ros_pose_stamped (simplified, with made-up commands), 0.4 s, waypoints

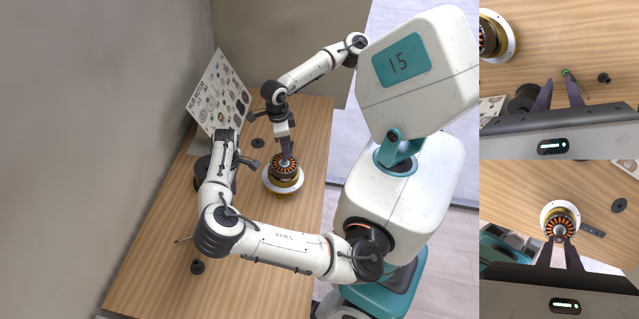R 395 -90 195, -17 -12 -98, 58 -81 0, 26. L 460 150 161, 0 0 -100, -35 94 0, 32. Base. Camera 54 625 1052, 40 -52 -75, -82 -57 -4
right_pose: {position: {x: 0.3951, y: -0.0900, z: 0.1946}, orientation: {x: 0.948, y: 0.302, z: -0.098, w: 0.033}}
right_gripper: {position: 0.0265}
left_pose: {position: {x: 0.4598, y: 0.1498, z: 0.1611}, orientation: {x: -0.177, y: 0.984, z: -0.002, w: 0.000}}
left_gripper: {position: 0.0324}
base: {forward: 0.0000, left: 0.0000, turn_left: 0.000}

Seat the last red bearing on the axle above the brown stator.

right_pose: {position: {x: 0.3951, y: -0.0899, z: 0.1918}, orientation: {x: 0.948, y: 0.303, z: -0.097, w: 0.030}}
right_gripper: {position: 0.0385}
left_pose: {position: {x: 0.4598, y: 0.1497, z: 0.1611}, orientation: {x: -0.176, y: 0.984, z: -0.001, w: -0.006}}
base: {forward: -0.0005, left: 0.0000, turn_left: -0.001}
